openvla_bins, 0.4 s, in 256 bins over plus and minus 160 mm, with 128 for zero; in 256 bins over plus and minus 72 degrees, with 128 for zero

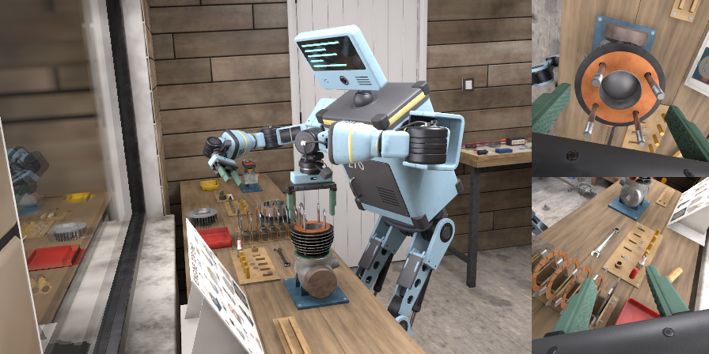R -127 15 1892, 45 66 -61, -66 -21 -72, 58. L 132 102 1397, 4 97 23, -98 8 -17, 110. Base. Camera 672, -6 -97 -23

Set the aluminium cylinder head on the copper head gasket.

77 148 202 141 79 169 199 127 106 123 128 128 128 255 128 128 128
